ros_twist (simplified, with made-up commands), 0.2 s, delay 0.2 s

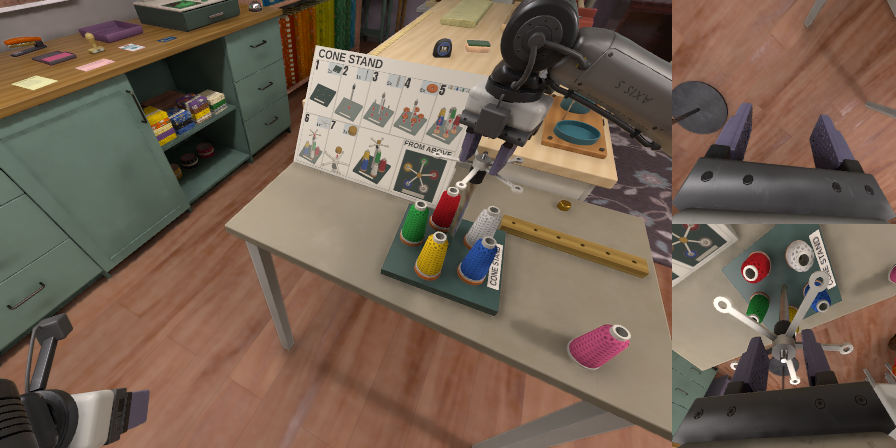R 442 -453 255, 0 0 -100, -97 -24 0, 39. L 455 164 79, 30 -12 -95, -41 -91 -1, 66. Base. Head -32 47. Camera 228 -42 526, 58 -36 -73, -53 -85 0

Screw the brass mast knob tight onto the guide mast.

right_twist: {linear: {x: -0.023, y: -0.103, z: 0.053}, angular: {x: 0.00, y: 0.00, z: 0.02}}
right_gripper: {position: 0.039}
left_twist: {linear: {x: 0.000, y: 0.000, z: 0.000}, angular: {x: 0.00, y: 0.00, z: 0.00}}
left_gripper: {position: 0.066}
cmd_vel: {linear: {x: 0.000, y: 0.000}, angular: {z: 0.00}}
head: {pan: 0.00, tilt: 0.00}
